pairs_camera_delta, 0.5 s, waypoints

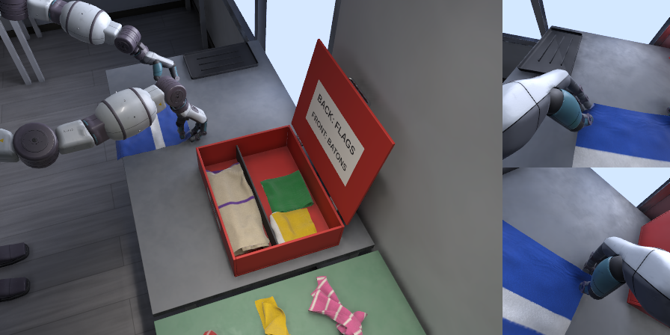R -243 -124 1675, -32 67 67, 89 -3 46, 14, tips 21 41 153, 30 75 154, 6 75 154. L -342 -325 1826, 19 95 26, -75 31 -58, 13, tips 21 -41 153, 30 -75 154, 6 -75 155. Base. Camera 1254, 0 -63 -78

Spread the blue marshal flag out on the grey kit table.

R: position x=+38 y=-10 z=+3 rotation rx=+5.5 ry=+12.1 rz=-9.8 grip=+1 thumb thumb_x=+0 thumb_y=-1 thumb_z=+0 index index_x=+0 index_y=+0 index_z=+1 middle middle_x=+0 middle_y=-1 middle_z=+0 | L: position x=+46 y=-20 z=+22 rotation rx=+30.2 ry=+3.0 rz=+13.5 grip=+1 thumb thumb_x=+0 thumb_y=+0 thumb_z=+0 index index_x=+0 index_y=+1 index_z=+0 middle middle_x=+0 middle_y=+0 middle_z=+0 | base forward=+0 left=+0 turn_left=+0.0
